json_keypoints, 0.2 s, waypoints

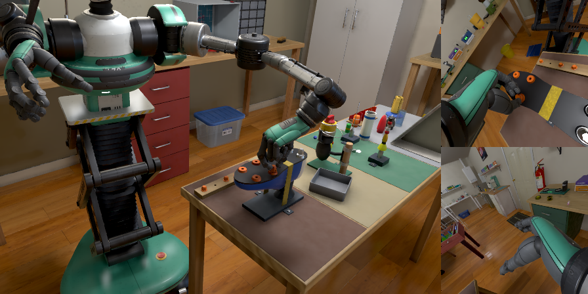R 527 -187 409, 63 56 -54, 70 -72 6, 96, tips 15 -12 123, 21 106 124, 4 106 125, -13 107 122, -28 104 102. L 562 275 174, 0 -1 -100, 38 93 -1, 10, tips 15 -34 124, 23 -60 125, 6 -60 125, -10 -40 63, -21 -39 57. Base. Camera 1136 -254 614, -75 47 -46, 51 86 5
{"right": {"points": [451.5, -255.0, 472.9, 486.6, -145.8, 404.9, 567.3, -228.8, 412.2], "thumb": [14.9, -12.0, 123.1], "index": [21.1, 105.6, 124.2], "middle": [4.0, 106.3, 125.3], "ring": [-12.5, 106.7, 121.6], "little": [-28.1, 104.4, 102.2]}, "left": {"points": [562.6, 275.7, 293.6, 567.9, 288.9, 173.4, 556.4, 260.8, 173.7], "thumb": [15.3, -34.5, 123.8], "index": [23.3, -59.5, 124.7], "middle": [6.0, -60.1, 124.6], "ring": [-10.1, -40.2, 63.4], "little": [-20.9, -39.3, 57.4]}, "base": [0.0, 0.0, 0.000]}

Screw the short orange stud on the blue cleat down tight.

{"right": {"points": [451.4, -254.8, 473.2, 486.4, -145.7, 405.2, 567.1, -228.8, 412.4]}, "left": {"points": [562.7, 274.6, 294.3, 559.6, 295.0, 174.3, 563.7, 253.7, 174.4], "thumb": [14.9, -28.9, 124.7], "index": [24.1, -65.1, 125.6], "middle": [6.0, -64.9, 125.5], "ring": [-10.2, -40.5, 66.1], "little": [-21.3, -38.8, 59.1]}, "base": [0.4, -0.4, 0.000]}
